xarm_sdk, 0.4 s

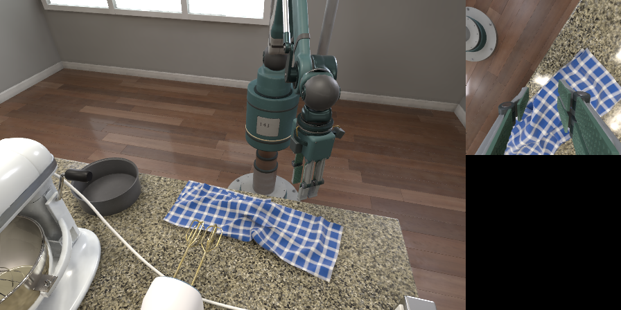R 816 182 111, 0 2 -100, 85 52 1, 57. Camera 1460 120 723, -75 -18 -63, -24 97 0
arm.set_servo_cartesian([816.3, 182.1, 110.9, 179.5, -0.8, 121.6])
arm.set_gripper_position(294)

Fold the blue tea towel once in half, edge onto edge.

arm.set_servo_cartesian([820.6, 63.2, 105.4, 179.8, 0.0, 146.6])
arm.set_gripper_position(421)
